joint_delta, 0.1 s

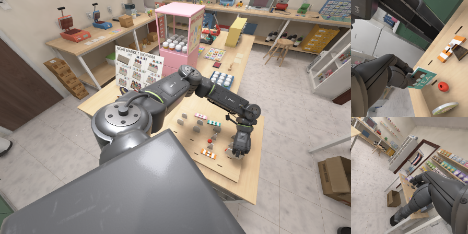R joints 12 102 15 123 78 -58 44, 480 -351 1312, 38 0 -92, 92 0 38, 81, tips 13 -10 103, 18 89 104, 3 90 105, -11 90 102, -24 88 86. L joints 74 33 -100 83 -52 69 57, 441 68 927, 6 -31 -95, 88 47 -10, 0, tips 13 -32 104, 20 -45 106, 5 -46 105, -8 -34 50, -18 -33 46. Torso joints 813. Base. Head 57 54. Camera 94 61 1474, 32 50 -80, 84 -55 0

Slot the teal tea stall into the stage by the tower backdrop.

Rt500500500r500500500 L507503503507503504507499t501493498i499504499m500503499r500499499l500500500 B500500500 E499500
